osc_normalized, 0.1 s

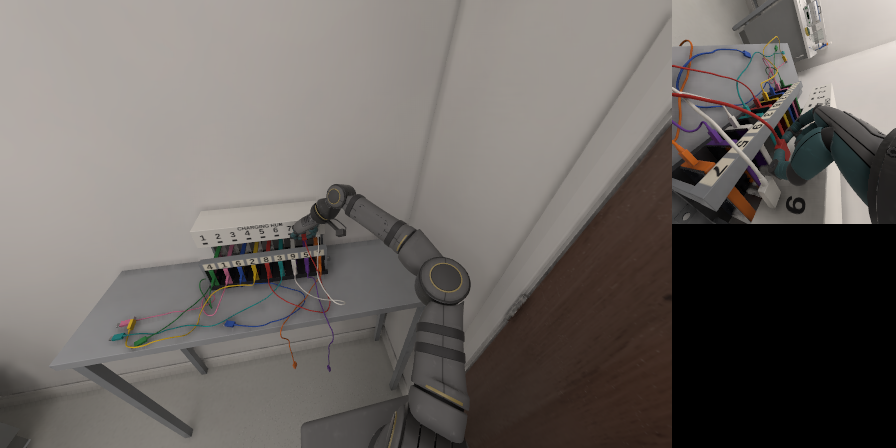R 599 126 1034, 39 2 -92, -2 100 1, 5, tips 14 27 90, 15 51 92, 5 38 52. Base. Camera 26 141 1503, 79 -17 -59, -21 -98 0

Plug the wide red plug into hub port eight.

[0.004, -0.003, -0.001, 0.000, 0.000, 0.000, 1.00, 0.000, 0.000, 0.006, 0.000, 0.000, 0.000, 0.000, 0.000, 0.000, 0.000, 0.000, 0.000]
